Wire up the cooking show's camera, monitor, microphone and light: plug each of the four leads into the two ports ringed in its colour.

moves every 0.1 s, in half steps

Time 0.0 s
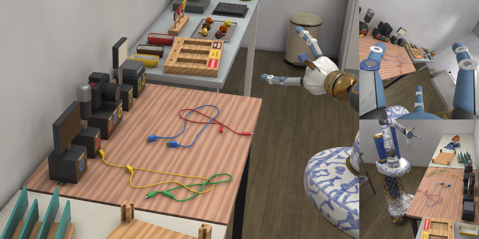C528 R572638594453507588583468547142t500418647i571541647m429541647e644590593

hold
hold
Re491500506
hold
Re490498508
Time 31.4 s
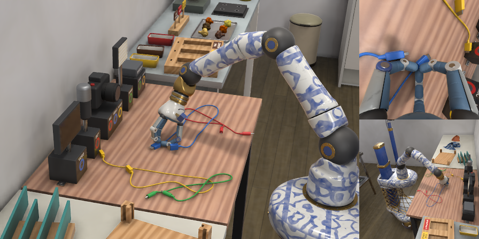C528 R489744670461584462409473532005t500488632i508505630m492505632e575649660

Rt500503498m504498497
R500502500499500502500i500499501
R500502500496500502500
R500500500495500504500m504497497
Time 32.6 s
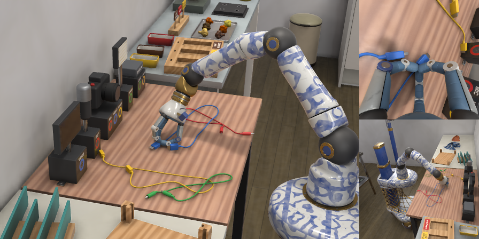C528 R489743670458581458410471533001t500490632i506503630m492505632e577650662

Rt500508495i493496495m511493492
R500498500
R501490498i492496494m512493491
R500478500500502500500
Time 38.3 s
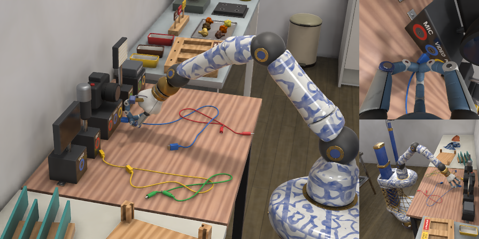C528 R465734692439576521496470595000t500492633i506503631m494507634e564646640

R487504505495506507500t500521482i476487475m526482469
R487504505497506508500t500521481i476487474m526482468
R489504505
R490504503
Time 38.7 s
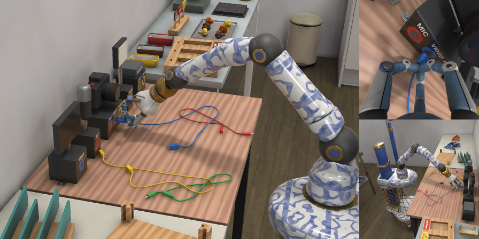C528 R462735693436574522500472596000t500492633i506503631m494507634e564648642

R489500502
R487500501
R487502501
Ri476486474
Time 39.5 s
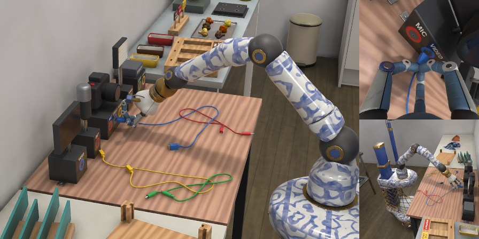C528 R462735693436574522500472596000t500492633i506503631m494507634e563649643

R503500495
R507500497
R507498497
hold
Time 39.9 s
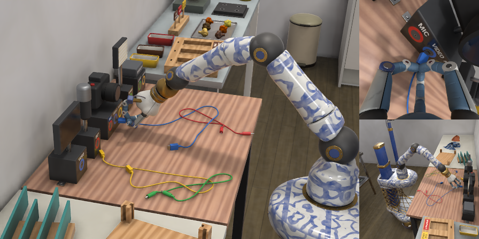C528 R463735692436574522500472596000t500492633i506503631m494507634e564648643

hold
hold
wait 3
R500500500497506500500
R500500500495514504500
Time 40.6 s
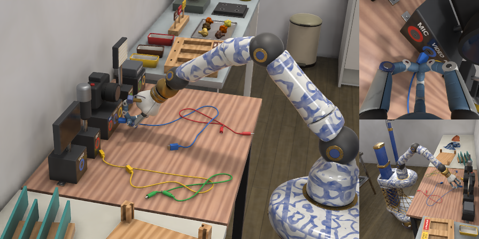C528 R463735692437574523503473596000t500492633i506503631m494507634e564647642

R500500500495516504500
R500498500495514504500
R500500500495516504500
R499500502496514502500
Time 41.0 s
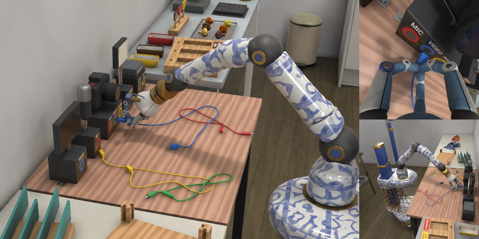C528 R463735693437573527515477596000t500492633i506503631m494507634e562647639

R494502501497508500500
R492502501
R490500503
R492500501
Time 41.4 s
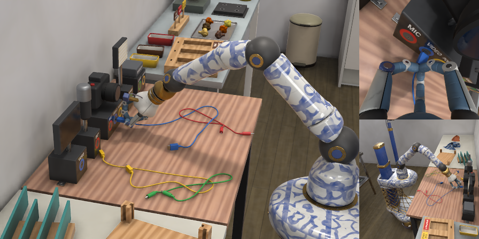C528 R462735693438573528517478596000t500492633i506503631m494507634e561649637

R492500501
hold
hold
R490500503
R488502504
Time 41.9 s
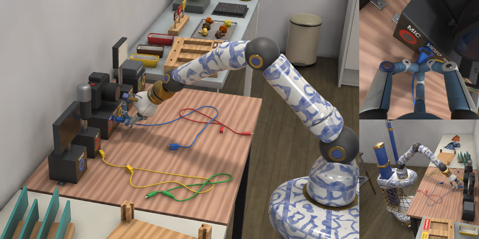C528 R462735693438573528517478596000t500492633i506503631m494507634e560649637

R485502504
R482500505
R482500505
R482500505
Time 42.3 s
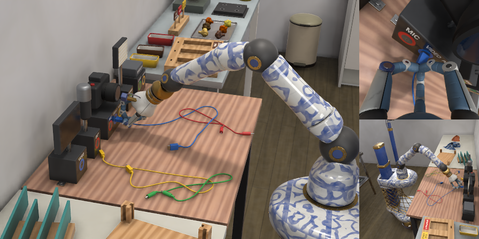C528 R461735693438574528517478596000t500492632i506503631m494507634e559650637

Rt500521482
hold
hold
R489500502t500518484i478488477m524483471
R494498501t500507492i490494489m512490485
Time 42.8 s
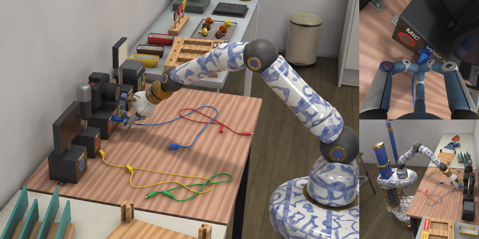C528 R461735693438574528517478596000t500492632i506503631m494507634e559650636

Rt500494499i505503499m496499496
R497500500t500489500i511507501m490503498
Ri512508503m488504500
R503498500i508505503
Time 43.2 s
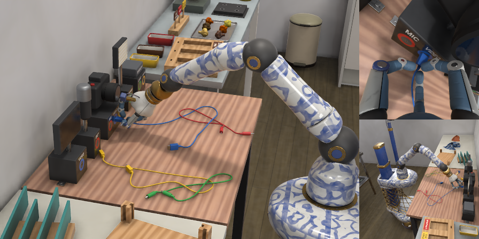C528 R460735693438573528517478596017t500482632i514508631m487508632e559650637

R504498498m497501501
R507496497
R511488495
R516480494
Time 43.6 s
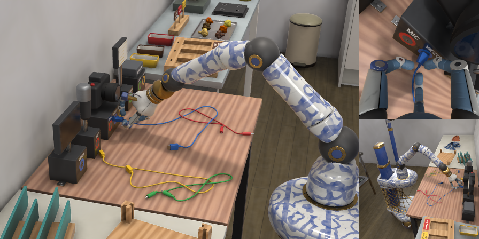C528 R461734693438573528517478596023t500480632i517509633m483510633e560648636

R521468491
R524464490
R516476492
R507492497
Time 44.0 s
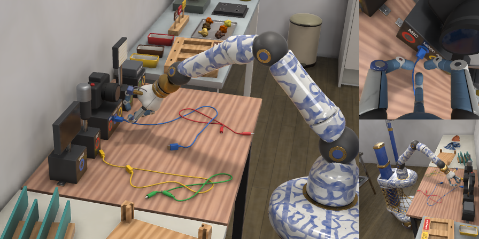C528 R466728691438573528517478596023t500480632i517509633m483509633e565643634

hold
hold
R505496469500504497500
R507496434497508493500
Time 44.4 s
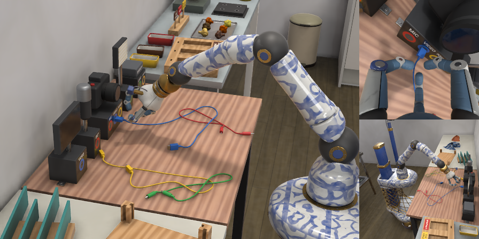C528 R466727689439574528518478596023t500481632i517509633m483509633e565643631

R491502408498512486500
R473512400495518479500
R460516394496522475500
R457516394496524475500
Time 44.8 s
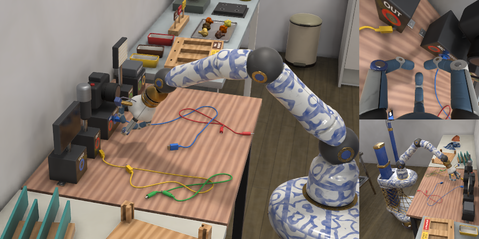C528 R462729668453582532526478594023t500481632i517509633m483509633e557648608

R457520401496522478500
R462526415495516482500
R468530434495510489500
R476532454496506495500
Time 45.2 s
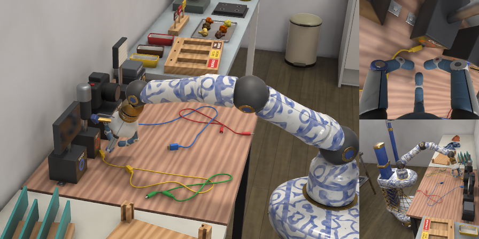C528 R455735650468588534535477591023t500480632i517509633m483509633e548662597

R483532476
R488530489498500499500
R494518498
hold
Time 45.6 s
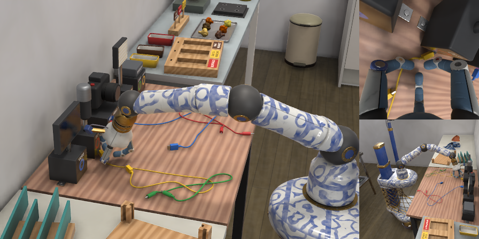C528 R452741646470589534535477591023t500480632i517509633m483509633e545667597

hold
hold
R500500500
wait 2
R500500500
R500504500
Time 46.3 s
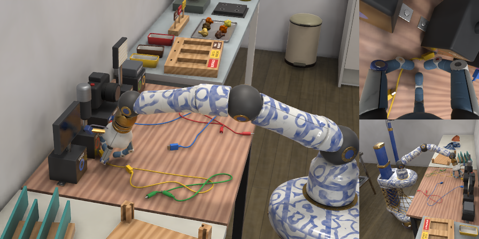C528 R452741646470589534535478591023t500480632i517509633m483509633e545667597

R502506501
R502508501
R500506500
R499506502
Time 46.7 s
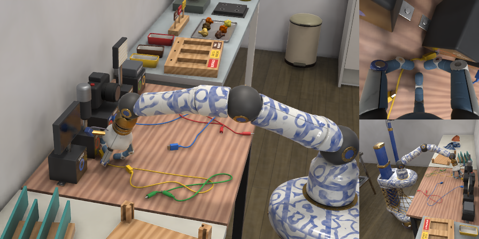C528 R452743646470589534535478591023t500481632i517509633m483509633e545668597

R500506503
R502508501
R500506500
hold
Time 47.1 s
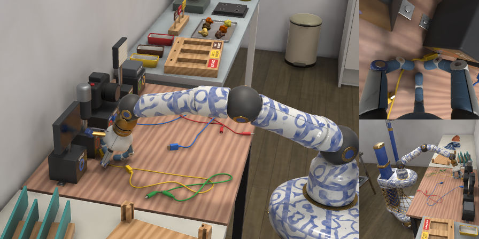C528 R452744646470589534535478591022t500481632i517510632m483509633e545668597

Rt500500501i499500500
R500500500
hold
hold
Ri501500500
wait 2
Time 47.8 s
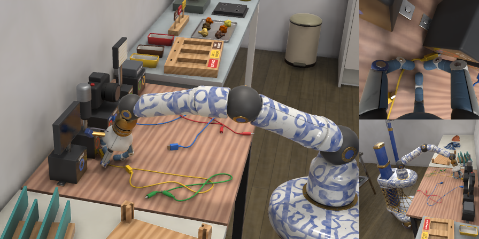C528 R452744646470589534535478591022t500481632i516510632m483509633e545668597

R510502502
R519502504t500499501
R528502505
R534502507
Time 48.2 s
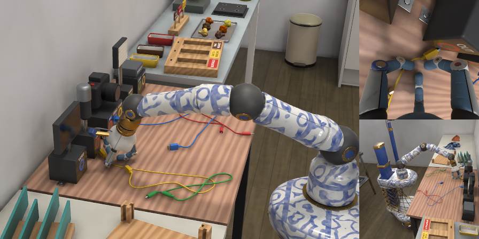C528 R455744647469589534535478591022t500481633i517510632m483509633e547665596

R543502508501502498500
R546502508
R543502506
R537502507
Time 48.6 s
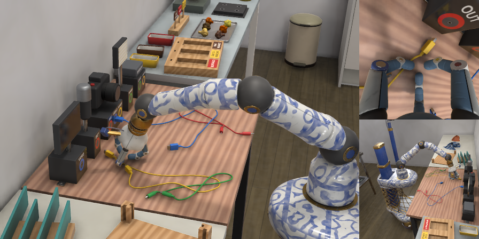C528 R464744649470589534536477590022t500481633i517510632m483509633e551659593

hold
R506502502
R502504501
hold
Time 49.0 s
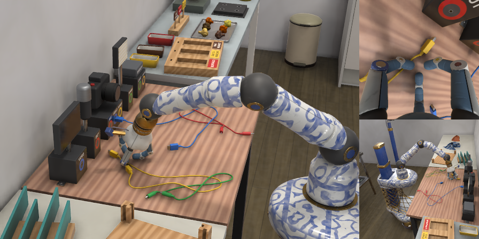C528 R467744649470589534536477590022t500481633i517510632m483509633e553657593

hold
R497484498500506497500
R493466495498512496500
R489460495493516495500
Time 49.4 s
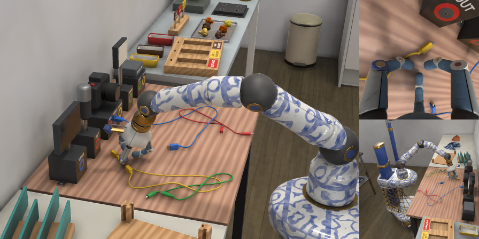C528 R466740649473590535540478589023t500481633i517510632m483509633e552658593

R489464495492518494500
R488464496495514497500t500500499
R491466496
R495478497
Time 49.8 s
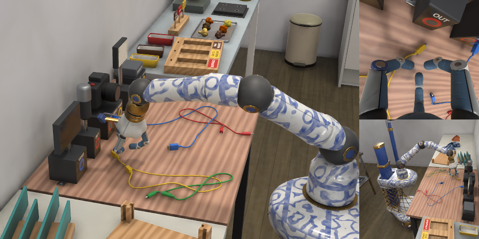C528 R464733647478592534547480586023t500481633i517510632m483509633e551659594

R498492499
hold
hold
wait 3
R496512499500514500500
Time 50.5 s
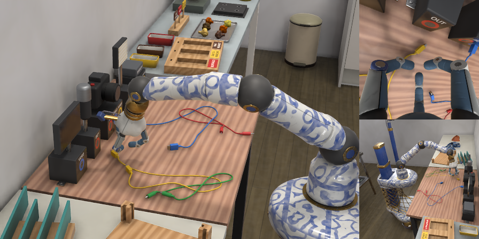C528 R464732647478592534547480586023t500481632i517510632m483509633e551659595

R492522501500528500500
R490524500500532500500
R492520501500534500500
R493520503500534500500
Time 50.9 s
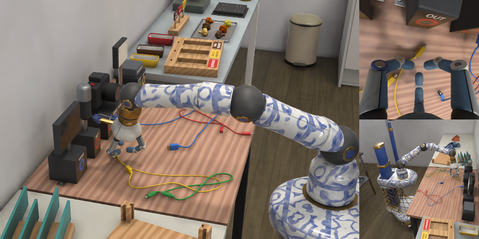C528 R462737648487592538566480573023t500481632i517510632m483509633e546667594

R491524506500530500500
R490526508500520500500
R491526509500510500500
R494522508
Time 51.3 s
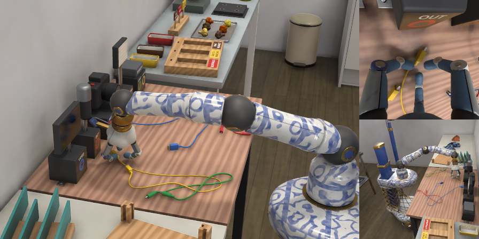C528 R461742649493592539576480561023t500481632i517510632m483509633e541675597

R493518507
R490504500502490501500
R491494496503480502500
R490494493506474502500
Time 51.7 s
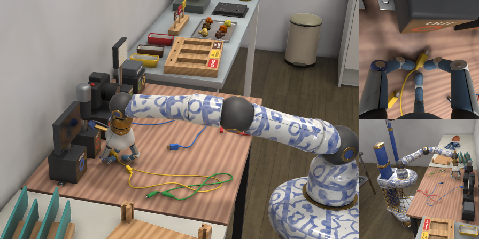C528 R459744649490591540572479566022t500481632i517510632m484509632e541676597

R490496493506472502500
R492500494506472502500
R493502495505472503500
R495504497503472502500
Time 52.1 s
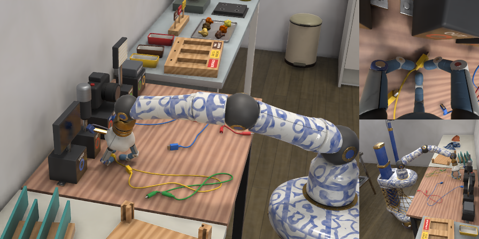C528 R456744648480589540557477579022t500481632i517510632m484509632e544672594

R496504499503470502500
R497506498502470501500
R497506498502472501500
R497506500502482501500t500500501
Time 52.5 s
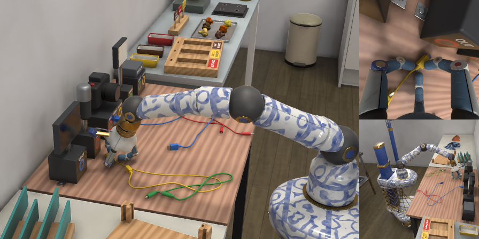C528 R455744648470588537539476589022t500481632i517510632m484509632e546666595

hold
R500506500m499500501
hold
Rt500498502
R497504500503500502500m498500502
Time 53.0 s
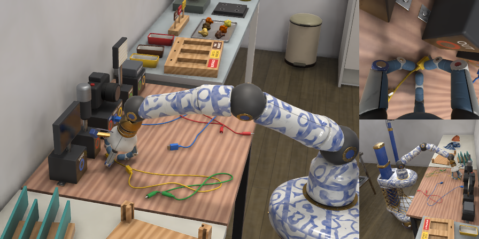C528 R455744647469588536536476590021t500482632i517510632m484510632e547665595

R494500501507500505500
R493498503508502506500
R494498501507502507500
R497498500t500498501
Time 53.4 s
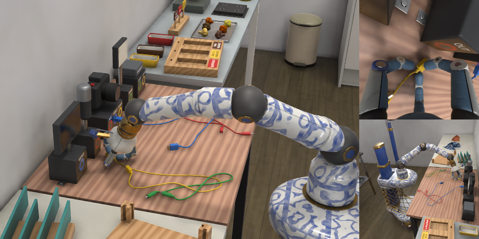C528 R454744648465585540538474589023t500481633i517510632m483510633e547666592

R497498500502500501500
R499500502t500500499
Rt500506499i496498500m505497499
R500502500
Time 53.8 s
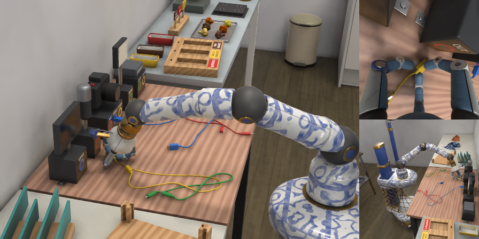C528 R454743648465584540538473589021t500481633i516509632m484509633e547666592

R500502500t500505500i496498500m505497499
Rt500504500i496498500m505497500
Rt500504500i496498500m505498500
Rt500501499i498499499m503499498
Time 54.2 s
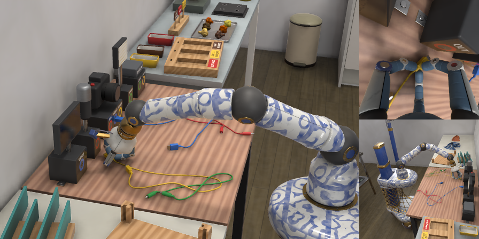C528 R454744648465584541538473589011t500487633i512507633m489507634e547666592

Rt500502497i496498497m504497495
Rt500504497i495497497m506496496
Rm504497498
R500502500m504498498
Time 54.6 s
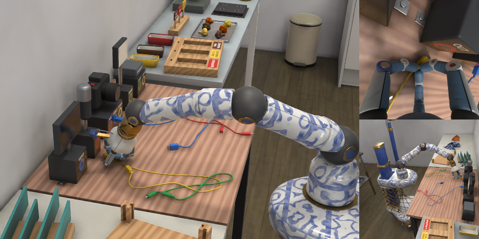C528 R454744648465584541538473589005t500489632i509505630m491505632e547666592

Rt500504498i497498499m505497497
R500504500i497498499m506497496
Rt500505497i497498499m507496495
Rt500505497i496497498m507496495
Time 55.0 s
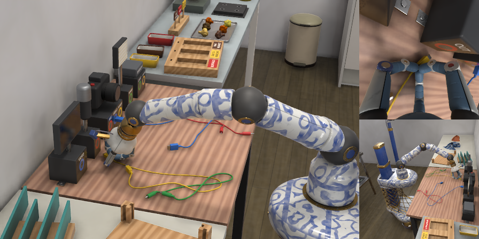C528 R454744648465584541538473589002t500490632i506504629m492505632e547666592

R500500500502500501500t500505497i496497498m508495495
R500500500503500502500t500506497i495497498m508494494
R500500500505500503500t500507496i494497497m509494493
R500498500507500505500i494497496m510493492
